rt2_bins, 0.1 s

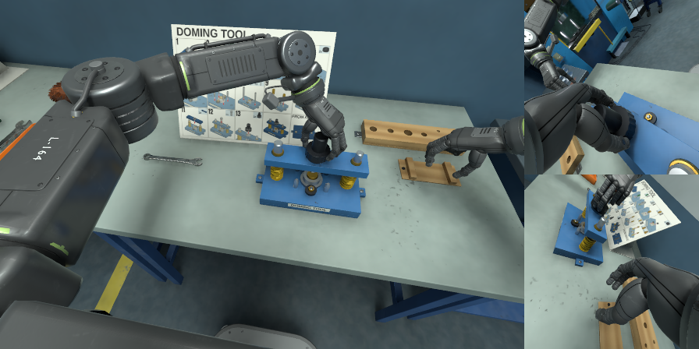R 512 -317 133, 0 0 -100, 54 84 0, 40, tips 12 13 105, 20 65 105, 5 66 105, -8 34 56, -18 33 50. L 509 -52 144, 0 0 -100, 41 91 0, 45, tips 13 -8 105, 20 -66 105, 6 -66 106, -9 -35 47, -18 -35 43. Base. Head 9 53. Camera 127 10 547, 59 10 -80, 16 -99 0

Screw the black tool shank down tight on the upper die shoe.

0 128 128 128 128 128 128 127 128 128 128 128 128 128 128 128 128 128 128 128 128 128 128 129 128 128 128 128 139 155 129 135 129 129 124 129 128 125 130 128 128 128 128 128 128 128 128 128 128 128
